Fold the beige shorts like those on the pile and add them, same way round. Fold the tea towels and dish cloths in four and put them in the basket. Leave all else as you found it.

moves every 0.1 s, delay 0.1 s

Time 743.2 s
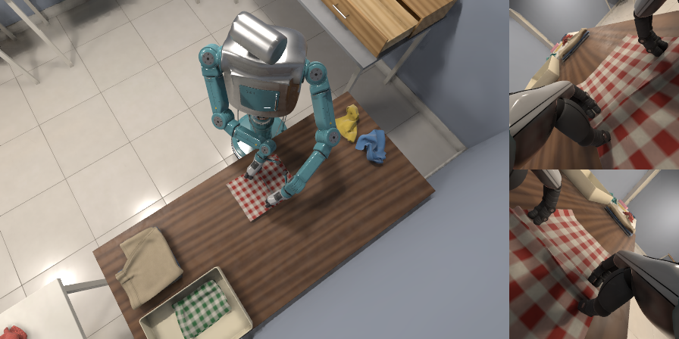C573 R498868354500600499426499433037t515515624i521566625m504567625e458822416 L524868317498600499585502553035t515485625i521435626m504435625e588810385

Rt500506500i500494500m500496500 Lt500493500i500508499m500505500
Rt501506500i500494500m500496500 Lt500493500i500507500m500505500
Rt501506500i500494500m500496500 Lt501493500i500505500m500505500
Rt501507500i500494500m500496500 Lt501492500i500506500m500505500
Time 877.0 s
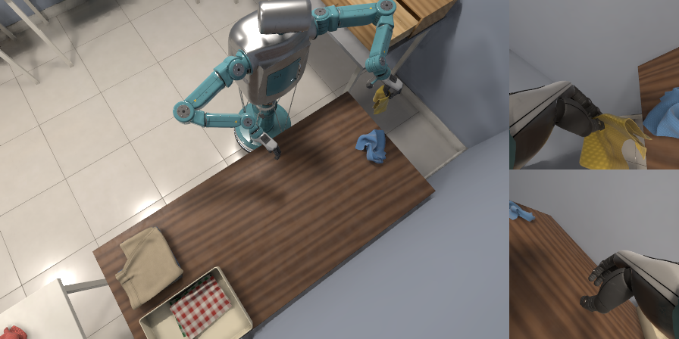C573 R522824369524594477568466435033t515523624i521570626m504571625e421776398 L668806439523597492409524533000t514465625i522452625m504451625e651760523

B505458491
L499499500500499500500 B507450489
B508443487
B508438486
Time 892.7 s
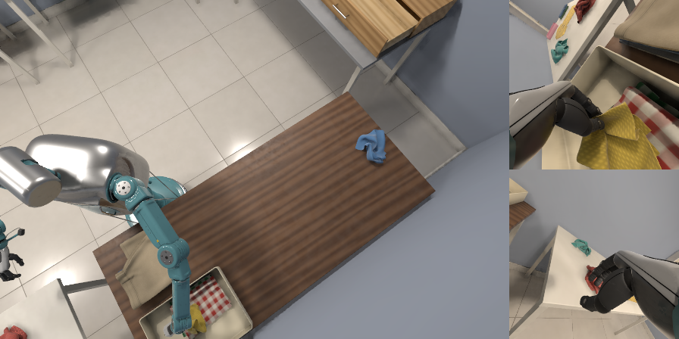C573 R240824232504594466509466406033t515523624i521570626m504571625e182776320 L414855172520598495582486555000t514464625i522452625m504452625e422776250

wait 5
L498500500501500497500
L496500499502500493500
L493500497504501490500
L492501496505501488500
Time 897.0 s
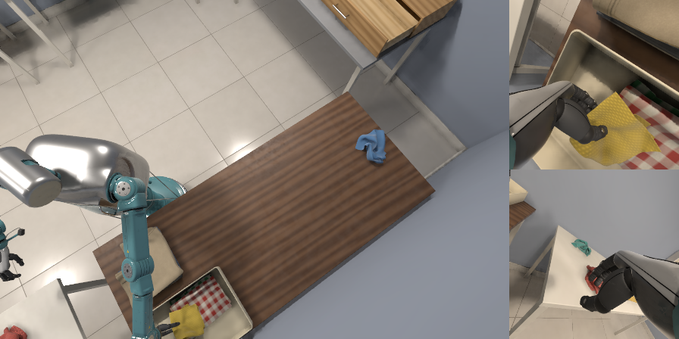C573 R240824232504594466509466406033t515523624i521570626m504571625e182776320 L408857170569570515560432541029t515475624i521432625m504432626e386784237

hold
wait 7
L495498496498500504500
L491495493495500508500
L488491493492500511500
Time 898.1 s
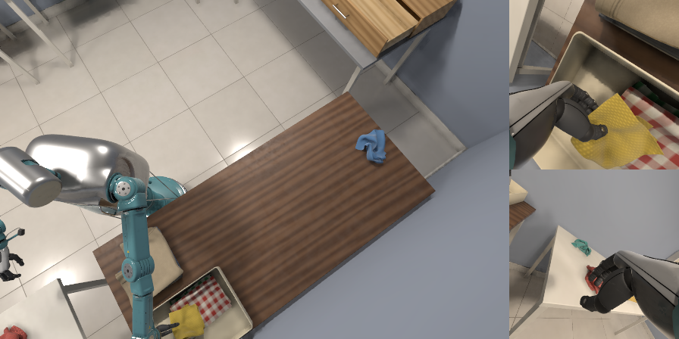C573 R240824232504594466509466406033t515523624i521570626m504571625e182776320 L407857169568572515562433542028t515474625i521432625m504432626e387784237

L487488495491501513500
L488485497490500515500
L490482500490499515500
L494480503491496515500
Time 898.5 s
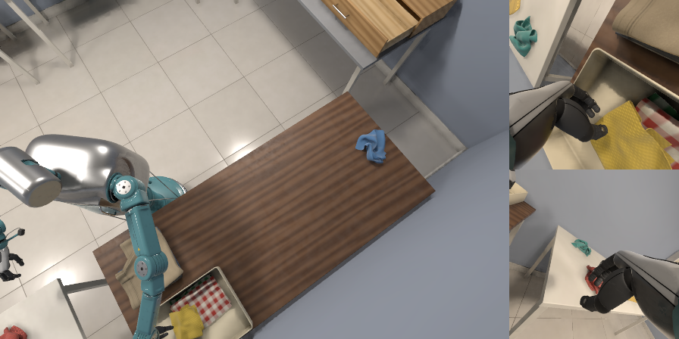C573 R240824232504594466509466406033t515523624i521570626m504571625e182776320 L401851166552585503573454550028t515474625i521432625m504432626e403774239

L498480505492493514500
L501480506493491514500
L501480507493490514500
L502480509493490513500
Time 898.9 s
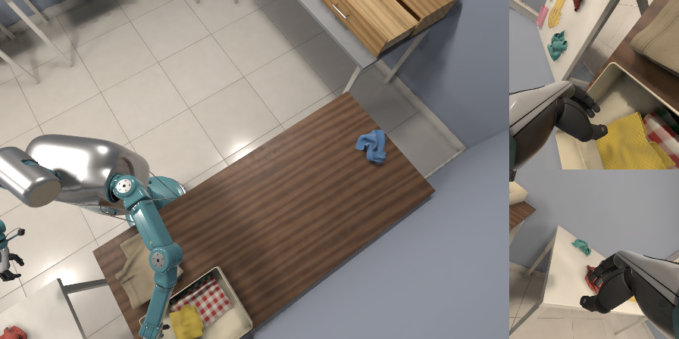C573 R240824232504594466509466406033t515523624i521570626m504571625e182776320 L399844168536593497575473561028t515474625i521432625m504432626e418767246

L502481509493490513500
L502482510493490513500e524491521
L501483510493489512500
L501484511494487509500
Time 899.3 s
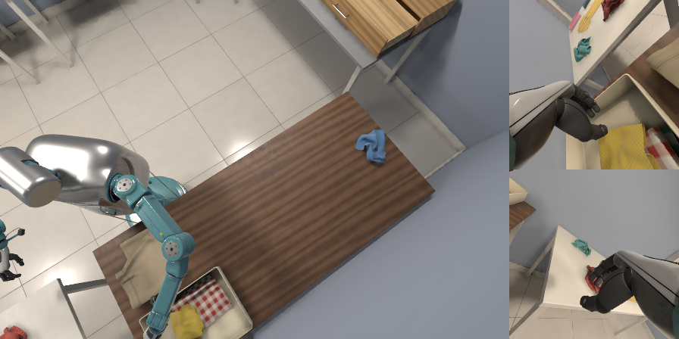C573 R240824232504594466509466406033t515523624i521570626m504571625e182776320 L399836171519598491568494573028t515474625i521432625m504432626e429764256

L501486511495485506500
L501486512495484505500e515497519
L501486513495484505500e516502521
L502487513495484506500
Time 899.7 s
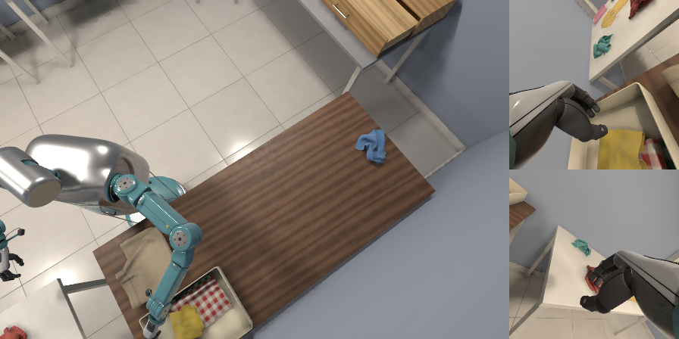C573 R240824232504594466509466406033t515523624i521570626m504571625e182776320 L399829177510598485549509587028t515474625i521432625m504432626e437760264

L502488513496484506500
L503487514496483505500
L503488516495483505500
L503489517495484505500
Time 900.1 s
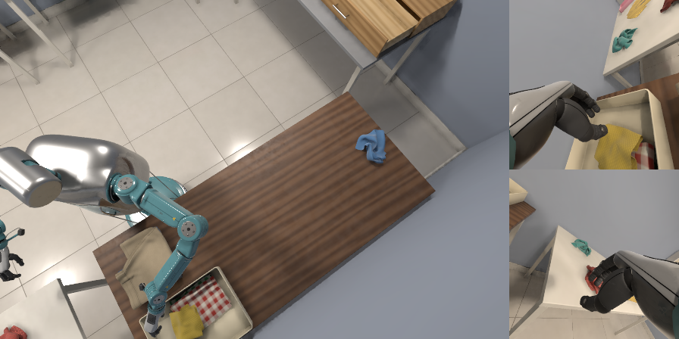C573 R240824232504594466509466406033t515523624i521570626m504571625e182776320 L400823182507598480526518595028t515474625i521432625m504432626e442762272

L504490516495484505500
L503492513496487504500
L502495510497490503500
hold
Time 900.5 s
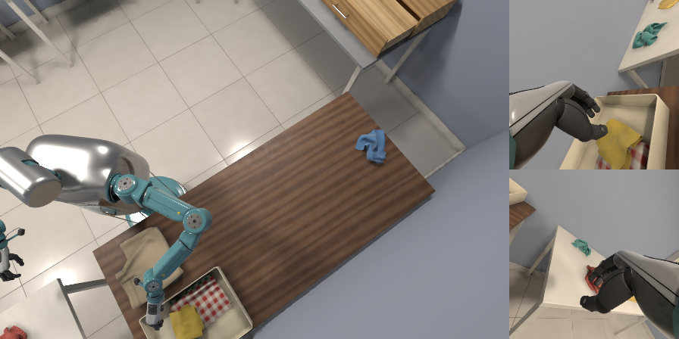C573 R240824232504594466509466406033t515523624i521570626m504571625e182776320 L401820188505597475507525597028t515474625i521432625m504432626e446764279

hold
L500500500
hold
L500500500t500502499i500498500m500498499
L499503498502503499500t500503499i500497500m500497499
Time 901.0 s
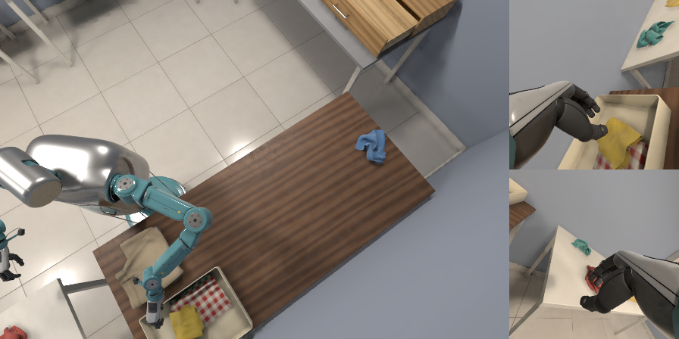C573 R240824232504594466509466406033t515523624i521570626m504571625e182776320 L401819189505596474502526597028t515474625i521432625m504432626e446765280

L498506495505507497500t500503500m500497500
L498509493507511496500
L497510491508513495500
L497511491509514495500
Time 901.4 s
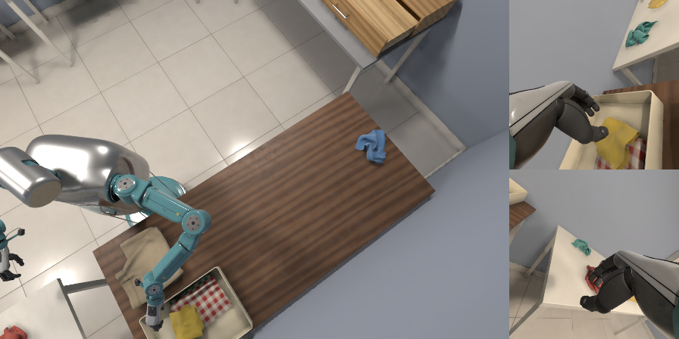C573 R240824232504594466509466406033t515523624i521570626m504571625e182776320 L401822187507598481514518597034t515478624i521429625m504429625e445764278

L497511491509515495500e490491482
L498512492509515495500
L498512492509514495500
L498514493509514495500
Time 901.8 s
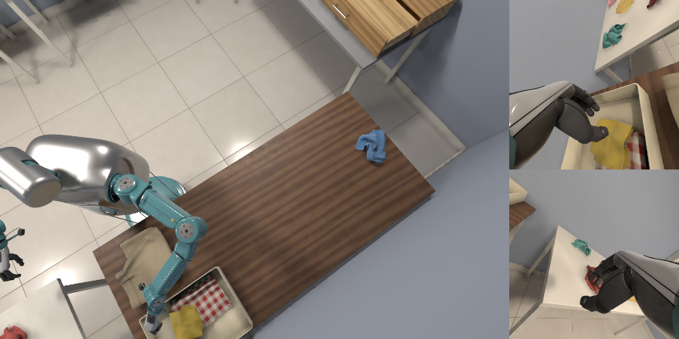C573 R240824232504594466509466406033t515523624i521570626m504571625e182776320 L400827184511599492535504593034t515478625i521429625m504429625e441761271

L497514493509515495500
L498514493509515494500
L498514493509514494500
L498515494509513493500
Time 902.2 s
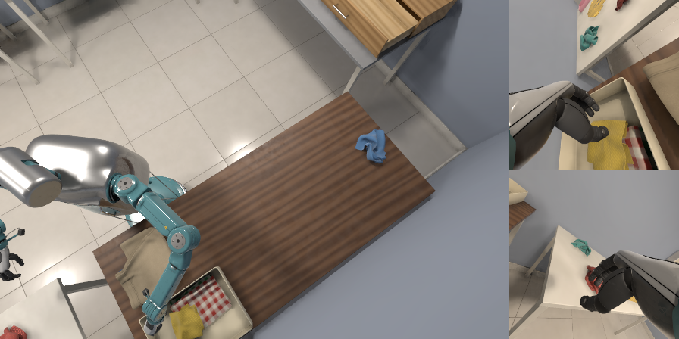C573 R240824232504594466509466406033t515523624i521570626m504571625e182776320 L399833181519598502554488583034t515478625i521429625m504429625e435760262

L497515495509512492500
L497515495509512490500
L498516495508511489500
L498517495508511489500
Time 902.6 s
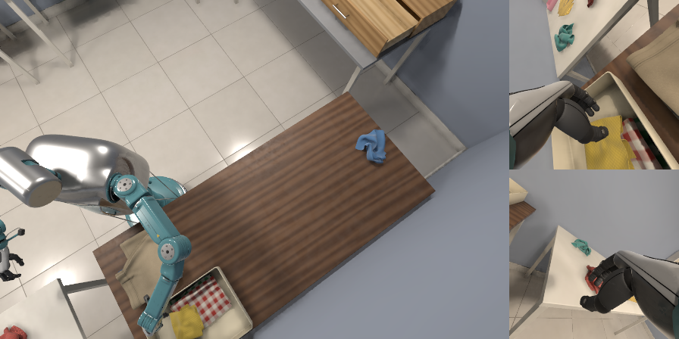C573 R240824232504594466509466406033t515523624i521570626m504571625e182776320 L399838180530595510564473572034t515478625i521429625m504429625e427762253

L498518496509510489500
L498518496509510488500
L498518496509510488500
L498515497507509491500
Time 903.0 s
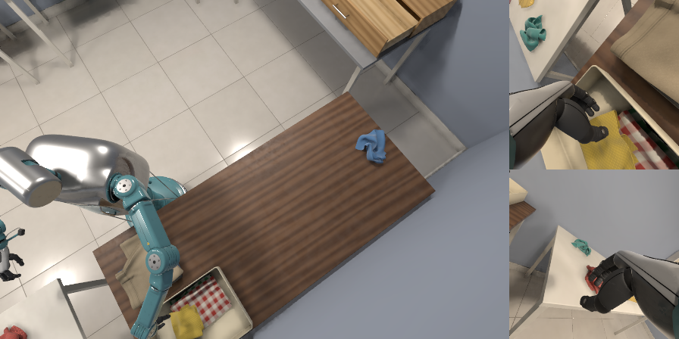C573 R240824232504594466509466406033t515523624i521570626m504571625e182776320 L398847178549586516568451555034t515478625i521429625m504429625e415766245

L498511498505506494500
L500505499502503496500
L500502500
hold
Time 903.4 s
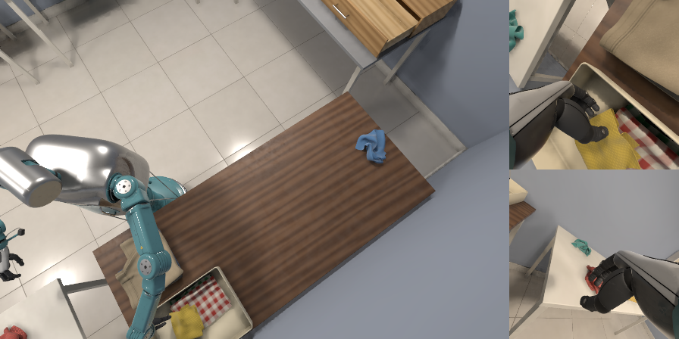C573 R240824232504594466509466406033t515523624i521570626m504571625e182776320 L398850177557580518567442546034t515478625i521429625m504429625e407770240

hold
L500503500
L501507500e497502499
L501511499e494505498
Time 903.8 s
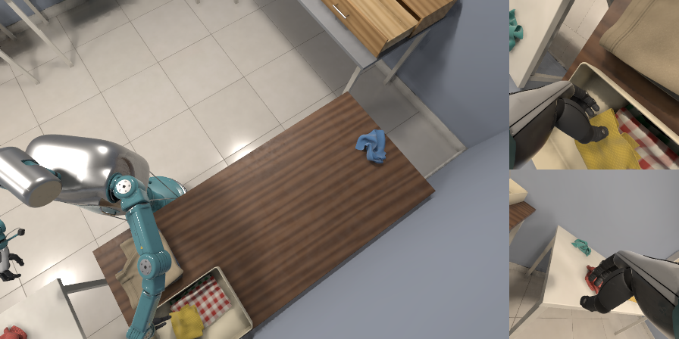C573 R240824232504594466509466406033t515523624i521570626m504571625e182776320 L398851177557580518567442546034t515478625i521429625m504429625e407770240

L501512499
L501513500501501500500
L501512500
L502511501500500499500
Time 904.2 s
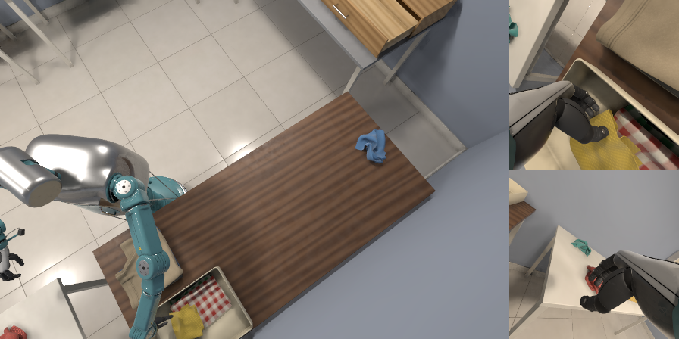C573 R240824232504594466509466406033t515523624i521570626m504571625e182776320 L399856177557580518568442545034t515478625i521429625m504429625e405773240

L502510501
L503508502
L504506502
hold
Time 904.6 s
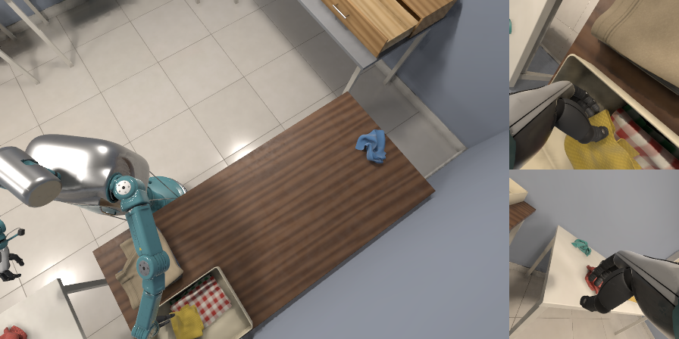C573 R240824232504594466509466406033t515523624i521570626m504571625e182776320 L400860178558580518567441545034t515478625i521429625m504429625e404776240

hold
hold
Lt500494500i500504500m500505500
hold
Lt500494500i500504500m500505500
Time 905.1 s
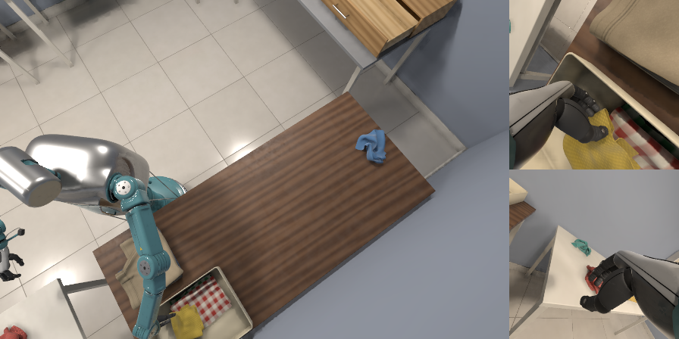C573 R240824232504594466509466406033t515523624i521570626m504571625e182776320 L400860178558580518567441545033t515477625i521429625m504430626e404776240

Lt500495500i500504500m500506500
Lt500495500i500504500m500505500
Lt500496500i500504500m500506500
Lt500495500i500505500m500506500
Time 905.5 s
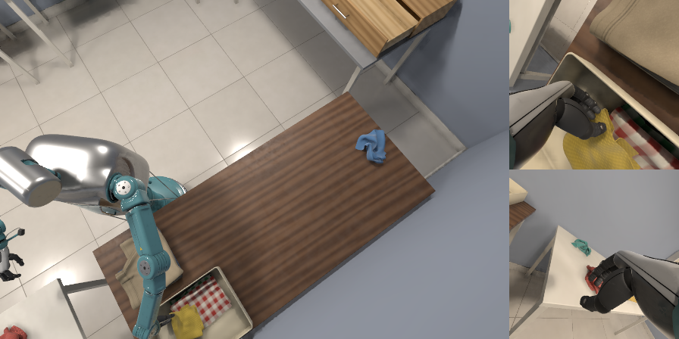C573 R240824232504594466509466406033t515523624i521570626m504571625e182776320 L400860178558580518567441545017t515469625i521435625m504438626e404776240

Lt500495500i500505500m500506500
Lt500495500i500505500m500506500
Lt500495500i500505500m500506500
Lt500495500i500505500m500506500
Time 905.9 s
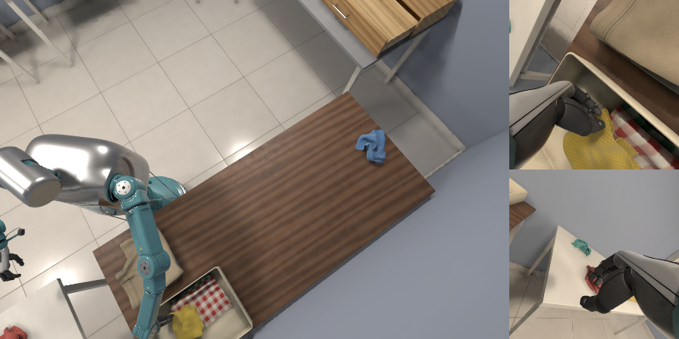C573 R240824232504594466509466406033t515523624i521570626m504571625e182776320 L400860178558580518567441545006t516463625i521441625m504445626e404776240

Lt500495500i500505500
Lt500495500i500505500
Lt500498499i500503500m500501499
Lt500495498i500503499m500502499
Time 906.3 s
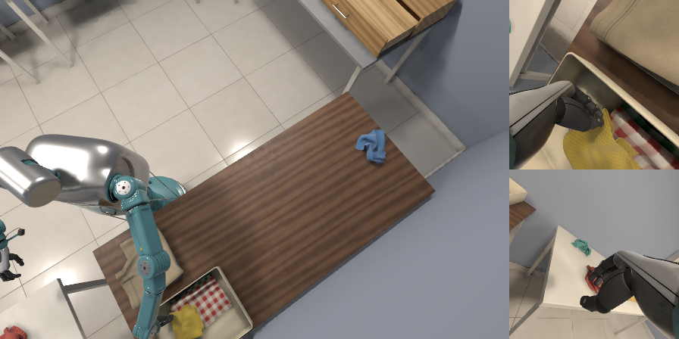C573 R240824232504594466509466406033t515523624i521570626m504571625e182776320 L400860178558580518567441545000t516458625i521446626m504450626e404776240

Lt500491497i499505498m500503499
Lt500492498m500502499
Lt500496499i500502499m500501499
Li500502499
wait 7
L500500500501500499500t500499499i500501499m500499500
L499499500501500498500t500508500i500493500m500490501
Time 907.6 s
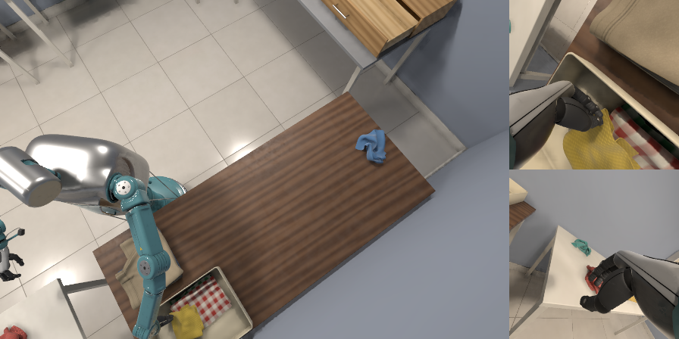C573 R240824232504594466509466406033t515523624i521570626m504571625e182776320 L400860178558580518567441545000t515457624i521446625m504450625e404776240

L497499499501501497500t500518500i500485500m500484501
L497499499501501497500t500521500i500482500m500483500
L498500499502501496500i500487500m500485500
L498499499502501496500t500508500m500491500
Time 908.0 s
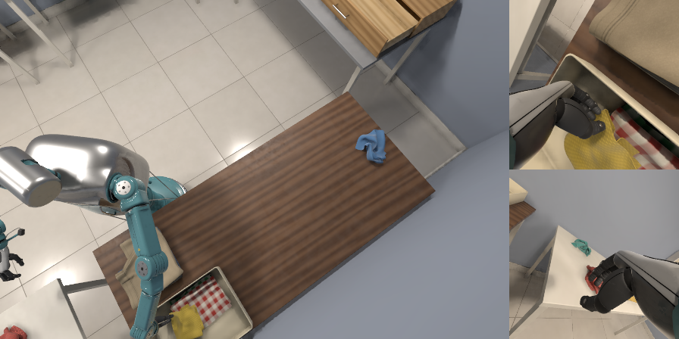C573 R240824232504594466509466406033t515523624i521570626m504571625e182776320 L400860178561577519565438544021t515471624i521434625m504436626e402777239

L497499498502501496500
L498499499501500496500
L498500499501500497500
L499500499501500498500
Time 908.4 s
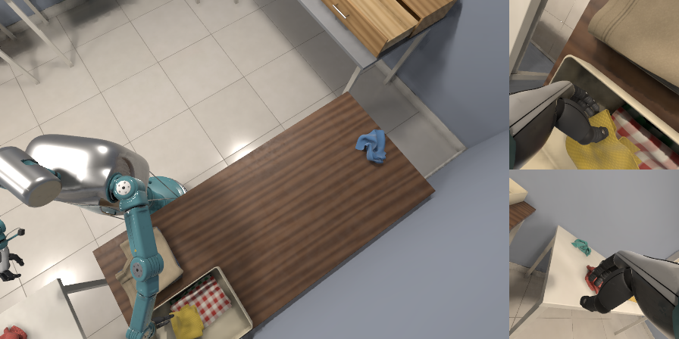C573 R240824232504594466509466406033t515523624i521570626m504571625e182776320 L399859177565574520562434542036t515479624i521428625m504428626e397778238

L499500500
hold
hold
hold
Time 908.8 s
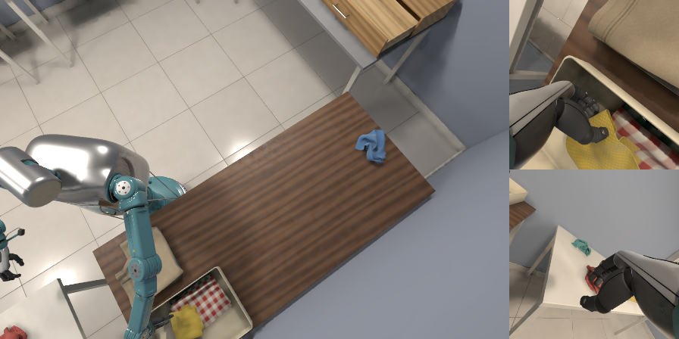C573 R240824232504594466509466406033t515523624i521570626m504571625e182776320 L399859177566572521561432541036t515479624i521428625m504427626e396778237

L499503499
L499505499
L499506499500501499500
L500505500
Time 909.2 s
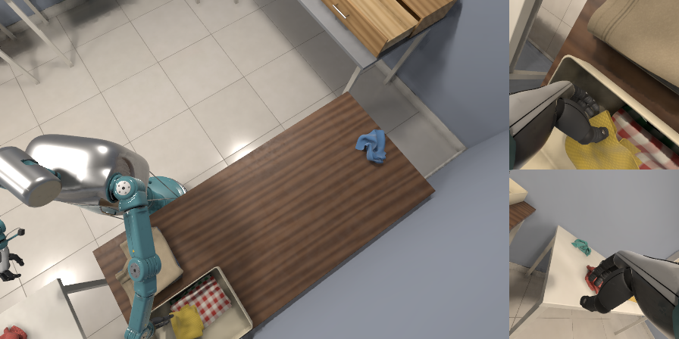C573 R240824232504594466509466406033t515523624i521570626m504571625e182776320 L399861177567572521561432541036t515479624i521428625m504427626e395779237

L502503501
L504502502
L506501504
L507501506
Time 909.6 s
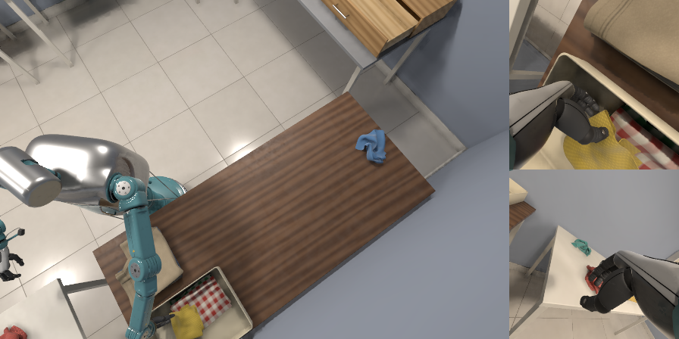C573 R240824232504594466509466406033t515523624i521570626m504571625e182776320 L400862177567571520560431541036t515479624i521428625m504427626e395780238

L508500505
L506500503
L504500502
L501500501
